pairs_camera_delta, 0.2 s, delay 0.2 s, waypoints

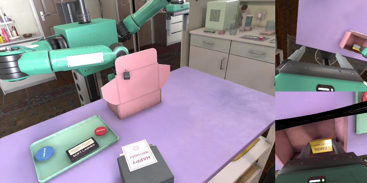R -59 23 827, 9 86 50, -86 32 -40, 72. L 193 -297 875, 8 86 50, -77 37 -52, 110. Base. Camera 1276, -8 -87 -49

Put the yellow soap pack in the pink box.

R: position x=+3 y=+29 z=+17 rotation rx=-0.2 ry=+0.1 rz=+0.0 grip=-1 | L: position x=+0 y=+0 z=+0 rotation rx=-0.1 ry=+0.0 rz=+0.0 | base forward=+0 left=+1 turn_left=+0.0
